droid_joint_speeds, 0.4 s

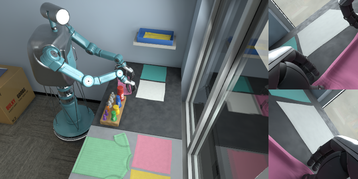R joints 48 4 -44 55 -2 -60 43, 628 -124 19, 3 -14 -99, 100 -6 4, 19, tips 15 30 125, 21 64 126, 4 64 126. L joints 46 3 -36 53 21 -47 17, 622 60 19, 0 -14 -99, -97 23 -3, 23, tips 15 -28 125, 21 -66 126, 4 -65 125. Torso joints 328. Base. Camera 529 -1372 1193, 7 73 -68, 100 -8 2

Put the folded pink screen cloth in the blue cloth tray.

[0.00, -0.01, 0.00, -0.02, 0.00, 0.02, 0.00, 0.80, 0.000, 0.000, 0.000, 0.000, 0.000, 0.000, 0.000, 0.000, 0.000, 0.00, -0.01, 0.00, -0.02, 0.00, 0.01, 0.00, 0.76, 0.000, 0.000, 0.000, 0.000, 0.000, 0.000, 0.000, 0.000, 0.000, 0.000, 0.000, 0.000, 0.000]
